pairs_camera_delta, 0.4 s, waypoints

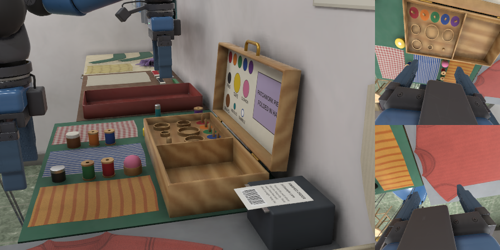R -244 60 618, 3 95 31, 19 30 -94, 94. L -60 -135 1010, 3 95 31, 19 30 -94, 94. Base. Camera 1177, -3 -95 -31

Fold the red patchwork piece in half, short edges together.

R: position x=+2 y=+33 z=+11 | L: position x=+2 y=+34 z=+11 | base forward=+0 left=+0 turn_left=+0.0
